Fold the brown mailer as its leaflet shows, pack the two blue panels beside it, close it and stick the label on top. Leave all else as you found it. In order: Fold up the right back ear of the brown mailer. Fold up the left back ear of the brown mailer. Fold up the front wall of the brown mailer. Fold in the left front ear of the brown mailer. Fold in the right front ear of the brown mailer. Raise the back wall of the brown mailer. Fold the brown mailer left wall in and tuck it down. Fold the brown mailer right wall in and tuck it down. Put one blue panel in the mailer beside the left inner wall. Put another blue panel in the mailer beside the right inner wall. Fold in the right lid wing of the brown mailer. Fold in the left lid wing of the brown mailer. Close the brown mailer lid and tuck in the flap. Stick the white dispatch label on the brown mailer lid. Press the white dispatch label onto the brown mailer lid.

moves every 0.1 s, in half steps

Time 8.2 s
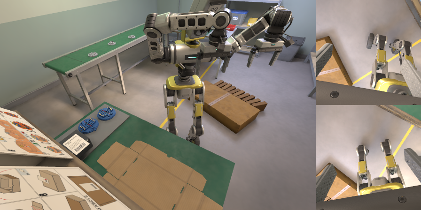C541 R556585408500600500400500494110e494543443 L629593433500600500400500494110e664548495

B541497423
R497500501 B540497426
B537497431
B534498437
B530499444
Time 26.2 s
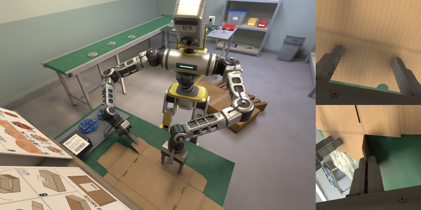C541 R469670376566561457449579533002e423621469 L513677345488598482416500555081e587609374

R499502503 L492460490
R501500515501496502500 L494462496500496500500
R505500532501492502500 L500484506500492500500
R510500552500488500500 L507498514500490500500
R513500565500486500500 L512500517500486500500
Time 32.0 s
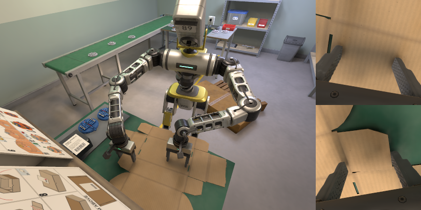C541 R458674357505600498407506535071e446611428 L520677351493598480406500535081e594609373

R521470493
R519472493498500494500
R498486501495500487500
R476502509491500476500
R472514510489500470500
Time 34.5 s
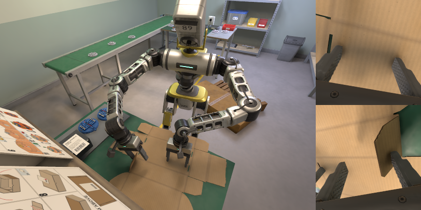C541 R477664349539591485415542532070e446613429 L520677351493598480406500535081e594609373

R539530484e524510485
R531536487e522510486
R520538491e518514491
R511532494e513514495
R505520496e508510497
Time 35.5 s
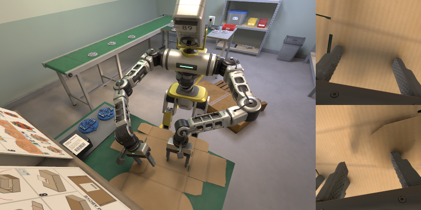C541 R484671347539591486415541532070e451615425 L520677351493598480406500535081e594609373

R467458510
R458464513
R451478518
R451492518
R468500512
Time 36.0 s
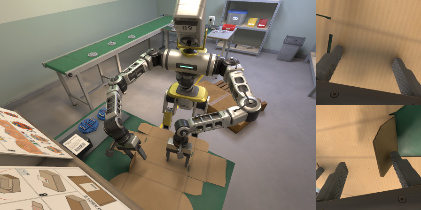C541 R473663351539591485415542532070e443612431 L520677351493598480406500535081e594609373

R488502502
hold
hold
hold
R497476497500500511503
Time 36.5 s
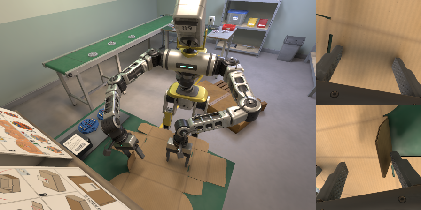C541 R472663351539591485415542532070e443612431 L520677351493598480406500535081e594609373

R497452499498502524507
R518448508497504539500
R542466521496504548503e503450490 L500510500502500499497
R560498530495504551500 L500492500504500501500
R565532532495504544500 L504472494509500501500
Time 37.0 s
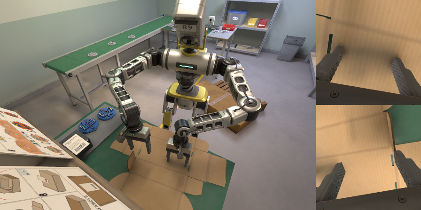C541 R479654355505598481407511534080e443602429 L520677351493598482406500535078e594608373

R549568523499502526500 L523462470511500500500
R523588511501502508500 L542466446515502499495
R505588502 L553480434515502499500
R503570501500500500500e506530500 L556486431515502499500
R500546500e503516501 L558490432515500499500
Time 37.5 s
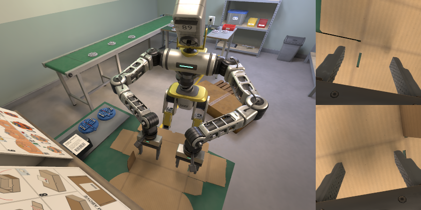C541 R486672358493598481406500535080e448609426 L530670340493599493407496535073e599606373

R500528500 L555492433515500499497
R500520500 L540502447511500500500
R501520502 L526512467506502500500
L513514483
R501520502
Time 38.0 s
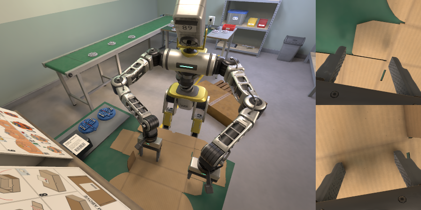C541 R486677358492598480406500535080e448611426 L541670326493600503407492536070e597607373

hold
hold
hold
L501502497
L501502496
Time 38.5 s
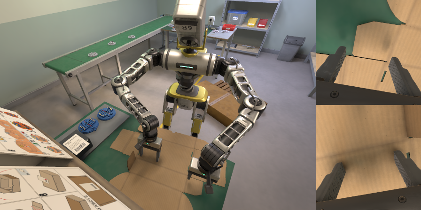C541 R486677358492598480406500535080e448611426 L541670326493600502407493536070e597607373

hold
L499502496
hold
hold
L499524498
L497542499
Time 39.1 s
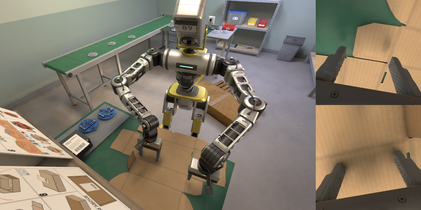C541 R486677358492598480406500535080e448611426 L541672326493600502407493536070e596608373

L497538499
L497522497
L497516497e494500500
L496514499
L494508500
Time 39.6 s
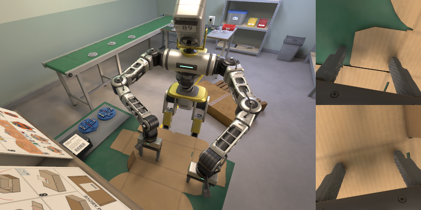C541 R486677358492598480406500535080e448611426 L540678326493600502407493535070e595610374

L488506502
L485506505
L483504506
L487504505
L492502501
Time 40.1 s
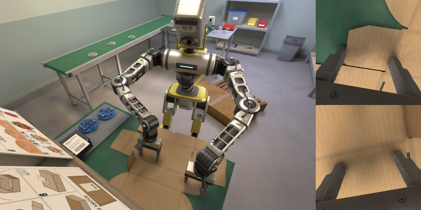C541 R486677358492598480406500535080e448611426 L538678326494600502407494535070e593610374

L494490500
L492478501
L488468502
L484468504
L481470505
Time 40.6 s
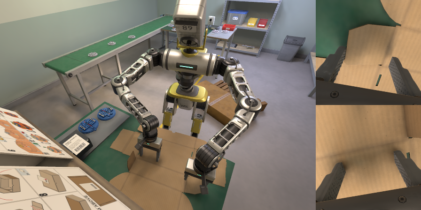C541 R486677358492598480406500535080e448611426 L537672327494600502407494535070e593608373

L482474504501500504500
L503486497505500513500
L528502488509502524500
L531514487513502529500
L516520492513500531500
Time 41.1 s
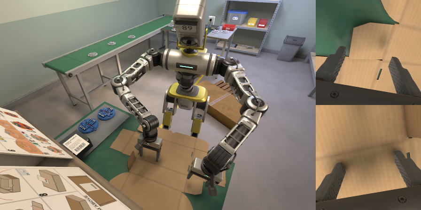C541 R486677358492598480406500535080e448611426 L540669326480598508409479535070e600609374

L507524495514500533500
L507522495512500532500
L505514496507498519500
hold
L499500498500500500500
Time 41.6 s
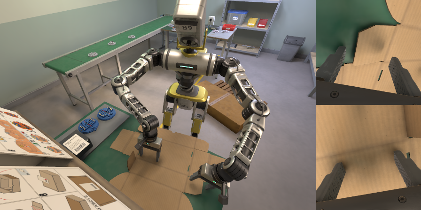C541 R486677358492598480406500535080e448611426 L542673325460591515415457532070e605615375

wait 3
L499504498
hold
L498504501
hold
hold
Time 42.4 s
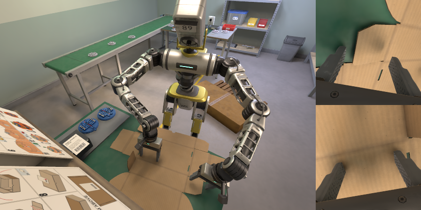C541 R486677358492598480406500535080e448611426 L541673325460591515415458532070e605615375

hold
L488502502e495494498
L477500506e493492498
L477488506
L485474505
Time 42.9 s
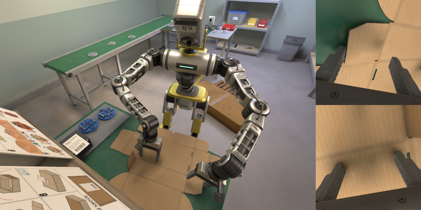C541 R486677358492598480406500535080e448611426 L538672327461591515415458532070e604614375

L481460507
L471456508
L456464514
L445478518
L442492521
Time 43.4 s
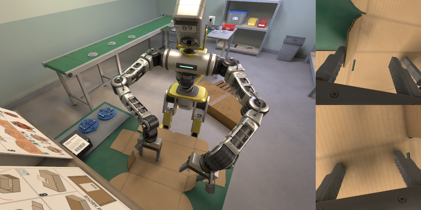C541 R486677358492598480406500535080e448611426 L528663330461591515415458532070e601610374

L443502519
L443510519
L445518518
L451530518e467508503
L460540512
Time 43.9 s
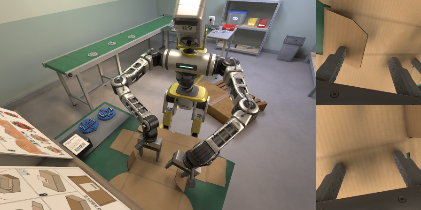C541 R486677358492598480406500535080e448611426 L515667336461591515415458532070e592611374

L473540508
L484536504
L492522501
L497510499
hold
L499504498
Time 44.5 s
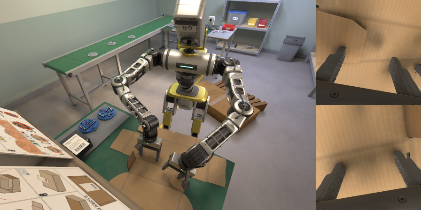C541 R486677358492598480406500535080e448611426 L512672337461591515415458532070e588614375

L507486495
L518464491
L532458484
L541466483
L546480481
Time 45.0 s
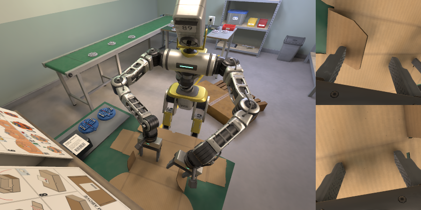C541 R486677358492598480406500535080e448611426 L518664334461591515415458532070e593611374

L548492480
L531500487
L511502494
hold
hold
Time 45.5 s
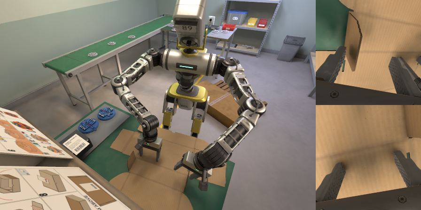C541 R486677358492598480406500535080e448611426 L525663332460591515415458532070e598611374

L501476497492514496500e499476496
L503450501483528493500
L507444521474542488500
L514456544471550485500
L519476570469554484500
